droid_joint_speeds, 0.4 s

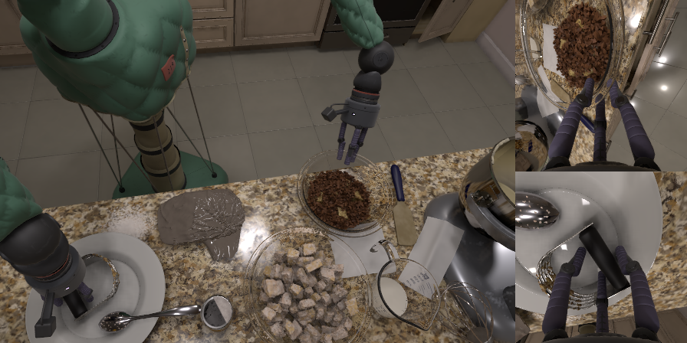R joints 64 10 56 76 126 -19 16, 227 -606 23, -5 -17 -98, -50 -85 17, 51. L joints -7 75 12 48 22 39 56, 693 -100 71, 10 -57 -82, -90 29 -31, 25. Torso joints 436. Camera 570 -606 734, -10 50 -86, 94 32 7

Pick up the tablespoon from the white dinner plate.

[0.00, 0.00, 0.00, 0.00, 0.00, 0.00, 0.00, 0.50, 0.00, 0.00, 0.00, 0.00, 0.00, 0.00, 0.00, 0.99, 0.000]
